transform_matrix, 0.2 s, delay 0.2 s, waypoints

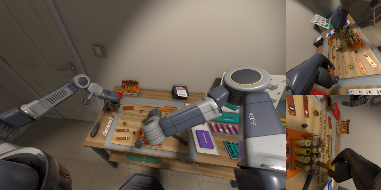R 418 -49 964, 32 -57 -76, 81 58 -10, 5, tips 15 33 124, 16 61 125, 7 45 63, -10 43 56, -22 42 51. L 467 236 986, 0 0 -100, -34 94 0, 10, tips 15 -29 124, 15 -65 125, 6 -43 74, -10 -40 66, -21 -39 60. Base. Camera 115 12 1458, 72 9 -69, 13 -99 0
right matrix: -0.496 0.807 0.320 0.418 0.581 0.582 -0.569 -0.049 -0.646 -0.096 -0.758 0.964; gripper: 0.005; thumb: 0.015 0.033 0.124; index: 0.016 0.061 0.125; middle: 0.007 0.045 0.063; ring: -0.010 0.043 0.056; little: -0.022 0.042 0.051
left matrix: -0.941 -0.337 0.004 0.467 -0.337 0.941 -0.003 0.236 -0.003 -0.004 -1.000 0.986; gripper: 0.010; thumb: 0.015 -0.029 0.124; index: 0.015 -0.065 0.125; middle: 0.006 -0.043 0.074; ring: -0.010 -0.040 0.066; little: -0.021 -0.039 0.060
base: 0.000 0.000 0.000

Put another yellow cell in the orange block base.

right matrix: -0.517 0.808 0.282 0.416 0.619 0.581 -0.529 -0.045 -0.591 -0.099 -0.801 0.936; gripper: 0.000; thumb: 0.016 0.039 0.122; index: 0.016 0.055 0.123; ring: -0.011 0.042 0.056; little: -0.022 0.042 0.052
left matrix: -0.965 -0.210 -0.160 0.488 -0.207 0.978 -0.031 0.155 0.163 0.004 -0.987 0.962; gripper: 0.009; thumb: 0.015 -0.028 0.124; middle: 0.006 -0.043 0.073; little: -0.022 -0.039 0.059
